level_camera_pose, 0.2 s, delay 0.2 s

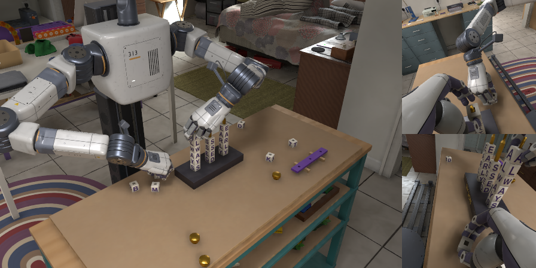R -151 730 927, -10 91 39, 97 0 25, 19, tips 15 30 124, 24 64 125, 6 63 126, -9 40 62, -21 40 56. L -26 580 926, -31 91 28, 69 0 73, 32, tips 15 -23 125, 23 -70 126, 6 -70 125, -10 -41 62, -22 -40 56. Base. Camera 1564, -1 53 85, 100 1 0
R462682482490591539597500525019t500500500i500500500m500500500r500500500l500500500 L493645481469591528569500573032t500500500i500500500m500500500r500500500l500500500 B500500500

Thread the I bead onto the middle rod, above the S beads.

R465672479489591540596500528004t502521493i499490497m499488495r500500496l500500497 L500642476469591528568500573035t500502500i500498500m500498500r500500503l501500503
